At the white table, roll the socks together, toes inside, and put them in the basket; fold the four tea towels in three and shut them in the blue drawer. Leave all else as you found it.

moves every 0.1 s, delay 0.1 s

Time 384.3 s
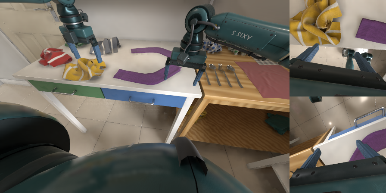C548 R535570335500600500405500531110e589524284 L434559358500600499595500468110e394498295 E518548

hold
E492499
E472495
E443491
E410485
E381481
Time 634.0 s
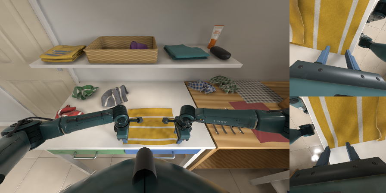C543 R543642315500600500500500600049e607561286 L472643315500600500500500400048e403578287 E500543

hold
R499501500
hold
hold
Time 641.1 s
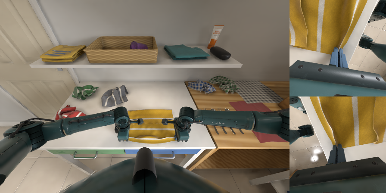C543 R542644316500600500499500600003e607563286 L473645315500600500500500400003e403579287 E500543

hold
L499503500
hold
hold
L499504500
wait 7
L499503500
hold
hold
L500504500
hold
hold
hold
hold
L499503500
hold
hold
L499504500
hold
hold
hold
hold
hold
R501501501 L499501501
R501497502 L499497502
R501490504 L499490504
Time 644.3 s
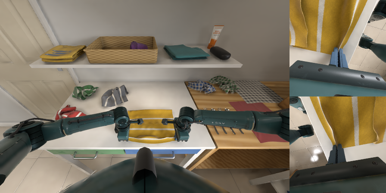C543 R542644316500600500499500600003e607563286 L473645315500600500500500400003e403579287 E500543

R500483505 L500483506499500500500
R500481507 L500480508
R500481509499501499500 L500480510499500500500
R501482512498501499500 L500482511498500500500
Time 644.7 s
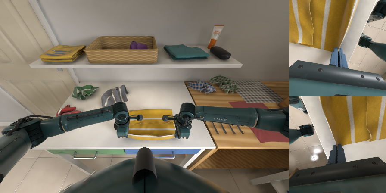C543 R542638318500600500499500600003e607560286 L472639317500600499500499400003e403577289 E500543

R500483515497500500500 L500483514497500500500
R500484516497500500500 L500484515497500500500
R499485516497500500500 L500485517497500500500
R500489518496500500500 L500489518496499500500
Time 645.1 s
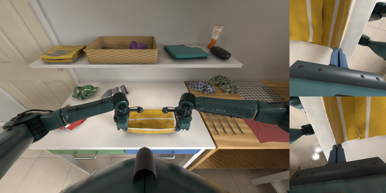C543 R543631323501600496500504600003e606557289 L472632323500600496500496400003e405573292 E500543

R500493520495500500500 L500493519495500500500
R500495521495500500500 L500495520494500500500
R500496521494500500500 L500495521494500500500
R500499520494500500500 L500499521494500500500
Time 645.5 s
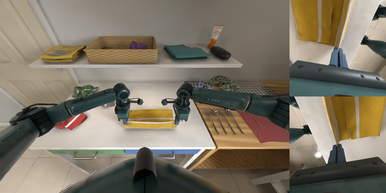C543 R542627331501599490500510599003e601555293 L472628331500599489501489401003e409571296 E500543

R500503520494500500500 L500503520494500500500
R500505520494500500500 L500505520494500500500
R501507520493500500500 L500506520494500500500
R500508519493500500500 L500508519494500500500
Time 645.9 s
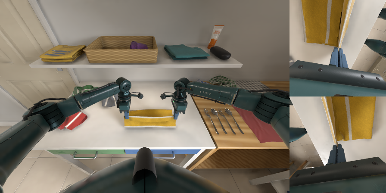C543 R542628340501598480500520598003e594556298 L472629339500598479501479402003e417569300 E500543

R500510518494500500500 L500510518494500500500
R500513517494500500500 L500513516494500500500
R501515515494500500500 L500515515494500500500
R501515514495500499500 L500515515495500500500
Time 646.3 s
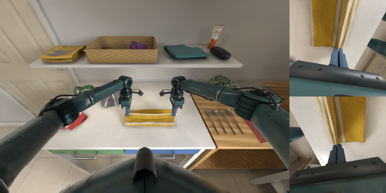C543 R542632348500596470500530596003e582559303 L472633347500595470500470405003e429568303 E500543

R501514513495500499500 L500514514496499500500
R500511509496500500500 L500511510497499500500
R500507506 L499507506498500501500
R501503503
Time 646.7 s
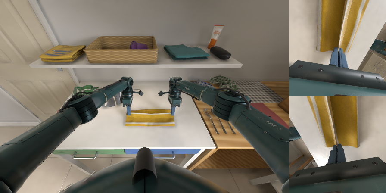C543 R542637352500593463500537593003e567563306 L472639352501593463501463407003e446566305 E500543

hold
R500500500500500499500
hold
hold
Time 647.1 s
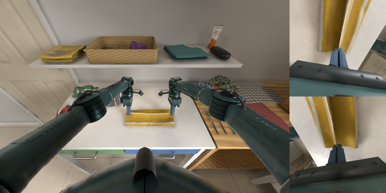C543 R543638353501593463500537593003e565563306 L472639353499593462501462407003e452564305 E500543

hold
hold
hold
R500500500500500500507 L500500500499500500506
hold
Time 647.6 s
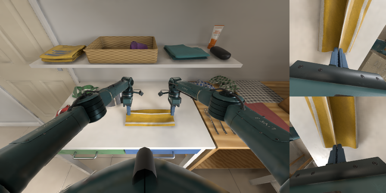C543 R543638353501593463500537593003e564563306 L472639352499593462501462407003e452564305 E500543

hold
R500500500500500500497 L500500501500500500500
Le496500500
L500500500
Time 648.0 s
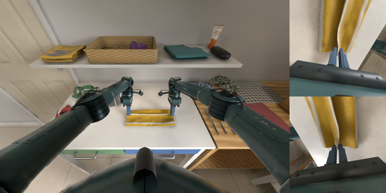C543 R543638353501593463500537593004e565563306 L472639353500592462501462408008e455563305 E500543

R500500500500500500515 L499501500500500500510
L500500500e500500499
hold
hold
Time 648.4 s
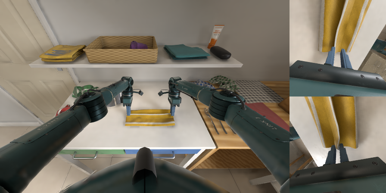C543 R543638353501593463500537593017e565563306 L472639353500593462501462407018e454563305 E500543

hold
hold
R500500501
R500499502501500501500 L500499502502500500500
R500497505504500501500 L500497505504500500500
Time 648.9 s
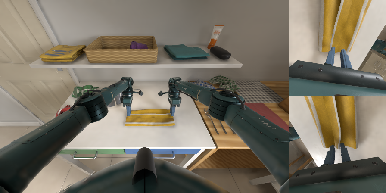C543 R543638353501593463500537593018e564563306 L472639353500593462501462407018e454564305 E500543

R500495509508500500500 L499495509508500500500
R500492512511500500503 L501491512511500499503
R501489511513500500500 L500488511513500499500
R501486510514500501503 L500485509515500500504
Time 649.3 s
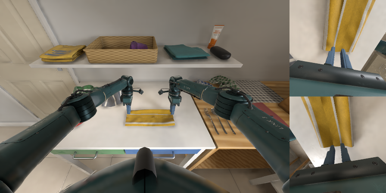C543 R542636357500596472500528596021e570561306 L472637356500596472500472404020e441565305 E500543

R500484506515500501500 L500482506515500500500
R499482503514500500503 L501480503514500500503
R499483496512500500500 L500481498511500499500
R498484489508500501503 L499484493507500500504
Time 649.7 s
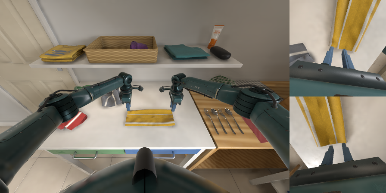C543 R543629359500600493500507600027e584556303 L472630359500600493501493400027e426564304 E500543

R498486483505500501500 L499486489503500500500
R497487480503500500503 L499487487501500500503
R497488478502500500500 L498488485
R496488477502500500504 L498488485499500500503
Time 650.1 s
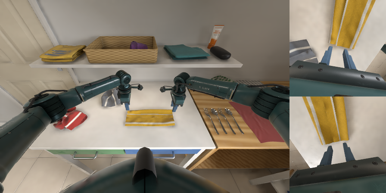C543 R542623353499600503500497600033e593553299 L472623355500600500501500400034e418563302 E500543

R496488478502500500500 L499488485
R496488479502500500500 L498488485
R497489480502500500500e511490494 L498489486
R497490481502500500503e510492494 L498490487500500500503
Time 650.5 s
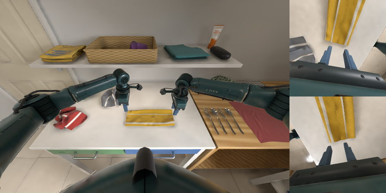C543 R540618344500600506500494600037e600550295 L471618349500600500501500400037e413562301 E500543

R498492485 L500492491
R499495491 L500495494
R499498496500500500500
hold
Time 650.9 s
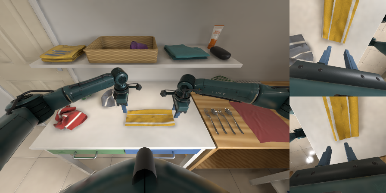C543 R539615338500600508500492600040e603548294 L471615345500600500501500400040e410561300 E500543

L500500500
hold
B499500500
B491499500
B476496499
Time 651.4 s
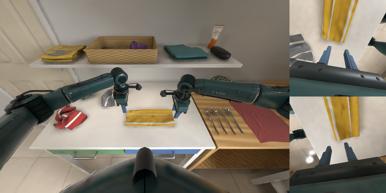C543 R539615337500600508500492600040e603548293 L471615344500600500501500400040e410561300 E500543

B460494499
B450492498
R501498498 B450492498
B457493499
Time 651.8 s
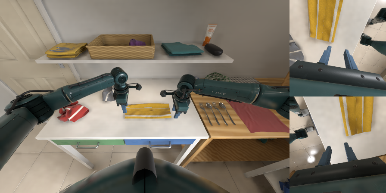C543 R539615338500600509500491600040e602548297 L471614345500600500501500400040e409561303 E500543

B470496500
B486498500
hold
hold
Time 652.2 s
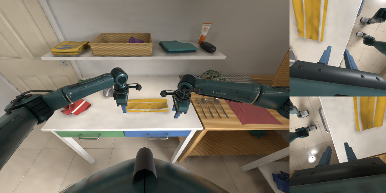C543 R539614338500600509500491600040e603548294 L471614345500600500501500400040e410561301 E500543

hold
hold
hold
hold
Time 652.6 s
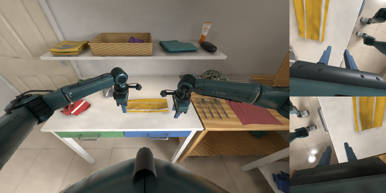C543 R539615337500600509500491600040e603548294 L471614345500600500501500400040e410561300 E500543

hold
R498502497501500500500
R496506494502500500497
R494512489504500500500
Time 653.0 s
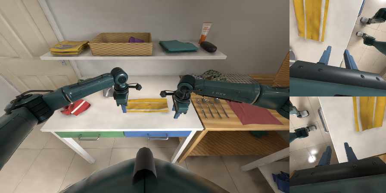C543 R539615337500600509500491600040e603548293 L471614345500600500501500400040e410561300 E500543

R491517485506500500496
R489520482508500500500
R488521480508500500500
R488521480508500500500
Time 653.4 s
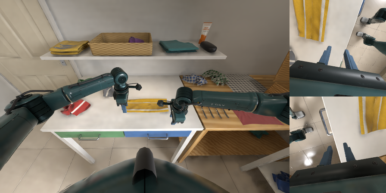C543 R535622330500598519500481598034e603552292 L471614345500600500501500400040e410561300 E500543

R487522480508499500495
R487523482508499500500
R487525485508500500500
R488528491507500500500
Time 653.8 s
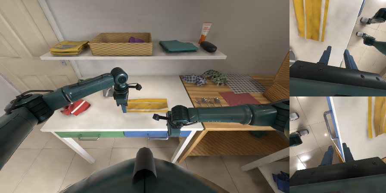C543 R530632322500595530499470595029e602558292 L471614345500600500501500400040e410561300 E500543

R488529495507500500500
R489530498507500500500
R489530498507500500497
R489530497506500500497
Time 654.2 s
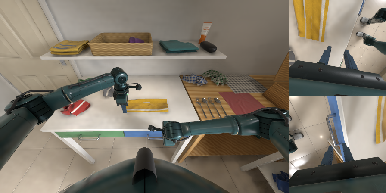C543 R525644320500592540499460592028e597568292 L471614345500600500501500400040e410561300 E500543

R490526497506500500500
R492519498505499500500e489512500
R495512499
R498505501501500500500
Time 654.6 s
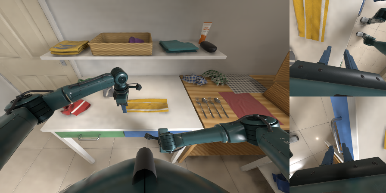C543 R521654319500589546499454589026e591575291 L471614345500600500501500400040e410561300 E500543

hold
R500500500
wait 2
R500502501
R500503501499500500500
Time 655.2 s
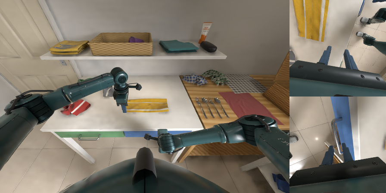C543 R521655320500588547499453588026e590576291 L471614345500600500501500400040e410561300 E500543

R500505502
R500505502498500501500
R500506502
R501505502498500500500
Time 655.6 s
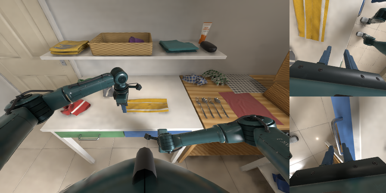C543 R521656320499589545499455589026e590576291 L471614345500600500501500400040e410561300 E500543

R500506502
R500505503498500500500
R500506502
R500505502498500500500
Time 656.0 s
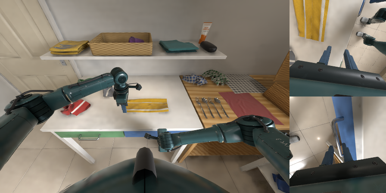C543 R521659321499590543499457590026e589577291 L471614345500600500501500400040e410561300 E500543

R500506501
R500505502499500500500
R500506502498500500500
R500505503
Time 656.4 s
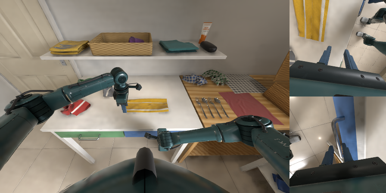C543 R521661322499591541499459591026e588577291 L471614345500600500501500400040e410561300 E500543

R500505503498500500500
R500505502
R500505501499500500500
R500505501499500500500
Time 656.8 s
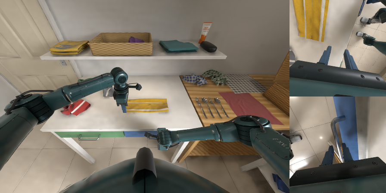C543 R521663323499592539499461592026e587578292 L471614345500600500501500400040e410561300 E500543

R500503501499500500500
R500501501
hold
hold
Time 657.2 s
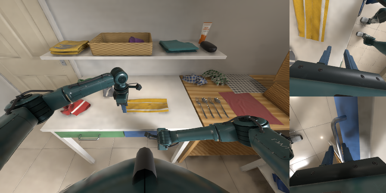C543 R521665323499593538499462593026e587578292 L471614345500600500501500400040e410561300 E500543

R500500500500500500496
hold
R500500500500500500496
R500500500500500500496
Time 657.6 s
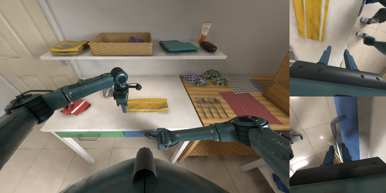C543 R521665324499593538499462593021e587578292 L471614345500600500501500400040e410561300 E500543

R500500500500500500496
R500500500500500500496
hold
R500501499499500500496
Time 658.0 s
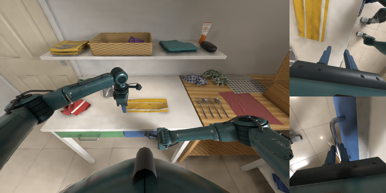C543 R521665324499593538499462593015e587578292 L471614345500600500501500400040e410561300 E500543

hold
R500501499500500500497
hold
hold
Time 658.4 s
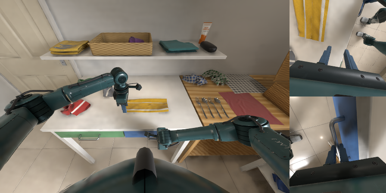C543 R521664324499593538499462593012e587578292 L471614345500600500501500400040e410561300 E500543

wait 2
R500501497499501500500
R500501495
R500501492498501500500
R500501489497501501500
R500502485495501501500
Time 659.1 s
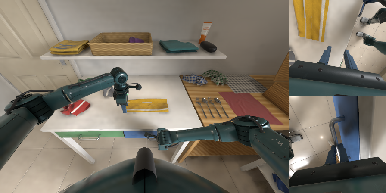C543 R521664322500593537499463593012e587578292 L471614345500600500501500400040e410561300 E500543

R500502483494501501500
R500502481494501500500
R500502480494501500500
R500502479493501501500
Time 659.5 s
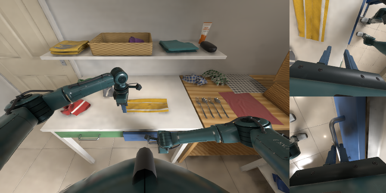C543 R521665316500595531499469595012e588578291 L471614345500600500501500400040e410561300 E500543

R500502480492501501500
R500502480491501501500
R500502480492501500500
R500502479493501500500e501499500
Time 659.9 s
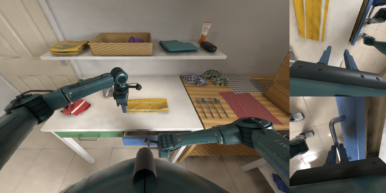C543 R521665309500598522499478598012e589578290 L471614345500600500501500400040e410561300 E500543

R500502479494501500500
R500501480494501501500
R500501480494501501500
R499501480494501501500
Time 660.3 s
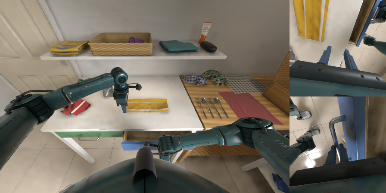C543 R521665301500599514499486599012e589578290 L471614345500600500501500400040e410561300 E500543

R499501480494501500500
R499501480494501500500
R499501480495501501500
R499501480496501501500
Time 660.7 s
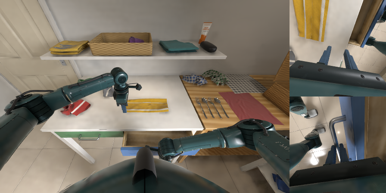C543 R521665293500600506499494600012e590579289 L471614345500600500501500400040e410561300 E500543

R499501480496501501500
R499501480495501501500
R499501480495501501500
R499500480496501500500
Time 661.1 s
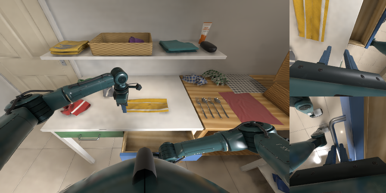C543 R521665285500600500499500600012e591581287 L471614345500600500501500400040e410561300 E500543

R499500481497501500500
R499500481497501500500
R499500482497501501500
R499500484497501501500
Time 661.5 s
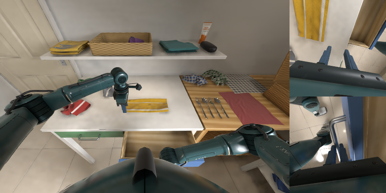C543 R521665278501600496499504600012e591582286 L471614345500600500501500400040e410561300 E500543

R499500487
R499500491498501501500
R498500494
hold
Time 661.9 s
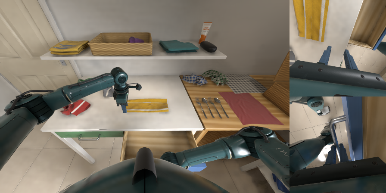C543 R521665272500600493499507600012e591583285 L471614345500600500501500400040e410561300 E500543

hold
hold
R498500498
R498500496499501500500
R498500493498501500500
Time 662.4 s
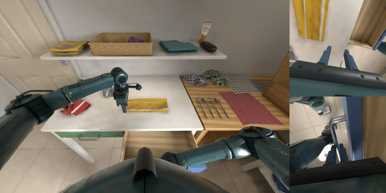C543 R521665272500600493499507600012e591584284 L471614345500600500501500400040e410561300 E500543

R498500491497501501500
R498500490497501501500
R498500490497501501500
R498500492e498500501
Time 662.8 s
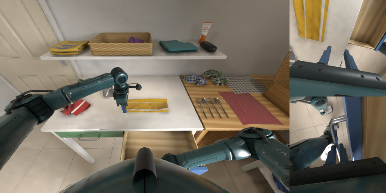C543 R521665269500599490499510599012e591584284 L471614345500600500501500400040e410561300 E500543

R498500494
hold
hold
hold
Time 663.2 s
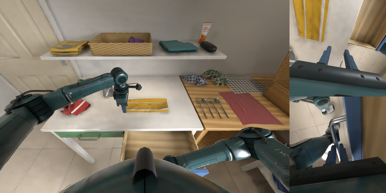C543 R521665266500599488499512599012e591584284 L471614345500600500501500400040e410561300 E500543

R500500500500500500500
hold
hold
hold
R500500500500500500500
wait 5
R500500500500500500510
hold
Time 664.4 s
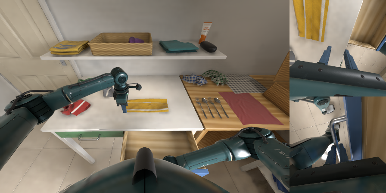C543 R522665266500599488498512599012e591584284 L471614345500600500501500400040e410561300 E500543

hold
hold
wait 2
R499495501500501500500 L500500501
R498488502499502500500 L500501502
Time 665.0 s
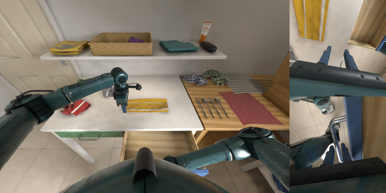C543 R522665266501599488498512599022e591584284 L471614345500600500501500400040e410561300 E500543

R498477503 L500502503
R499468504 L499502504
R500462505 L499503504
R500461507500500500505 L499503505500500500503
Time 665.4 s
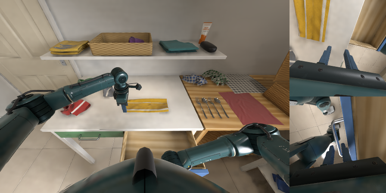C543 R521654268500599488500512599022e592581286 L470615346500600500501500400040e410561300 E500543

R503467515502500500500 L499504506
R507473525503501500510 L499504507
R509477532504501500500 L499505507
R509479533505500500516 L499505507500500500503
